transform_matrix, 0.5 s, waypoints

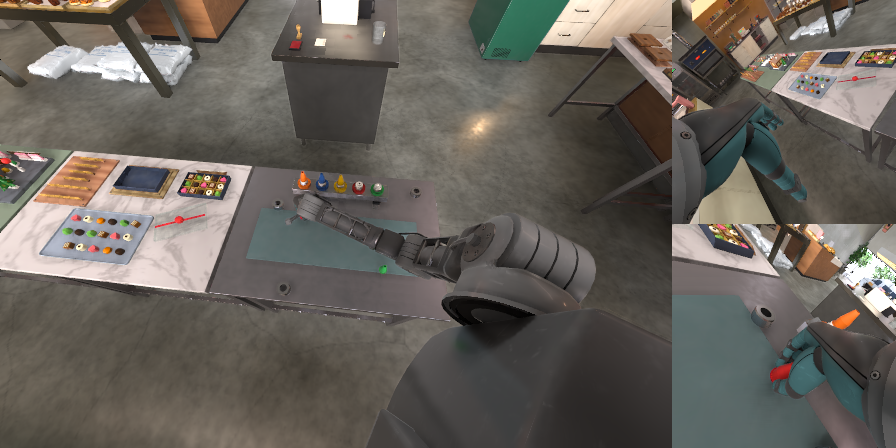R 550 -395 16, 0 0 -100, 81 -58 0, 19, tips 15 28 124, 24 62 126, 6 62 126, -10 40 65. L 553 292 437, 0 0 -100, -100 0 0, 96, tips 15 12 123, 21 -106 124, 4 -106 125, -13 -107 122. Base. Head -60 62. Camera 192 -56 819, 24 -41 -88, -86 -50 0
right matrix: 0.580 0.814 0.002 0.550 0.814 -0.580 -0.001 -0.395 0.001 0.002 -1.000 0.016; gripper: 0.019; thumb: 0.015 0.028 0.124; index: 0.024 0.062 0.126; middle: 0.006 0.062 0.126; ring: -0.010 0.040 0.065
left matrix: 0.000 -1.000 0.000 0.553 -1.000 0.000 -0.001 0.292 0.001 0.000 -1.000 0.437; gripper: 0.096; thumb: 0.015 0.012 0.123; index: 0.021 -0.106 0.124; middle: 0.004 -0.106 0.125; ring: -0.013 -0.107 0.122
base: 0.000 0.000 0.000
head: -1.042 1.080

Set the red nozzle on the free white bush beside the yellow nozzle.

right matrix: 0.580 0.814 0.002 0.539 0.814 -0.580 -0.001 -0.414 0.001 0.002 -1.000 0.052; gripper: 0.003; thumb: 0.016 0.041 0.121; index: 0.023 0.055 0.123; middle: 0.006 0.055 0.123; ring: -0.010 0.040 0.059
head: -1.041 1.080
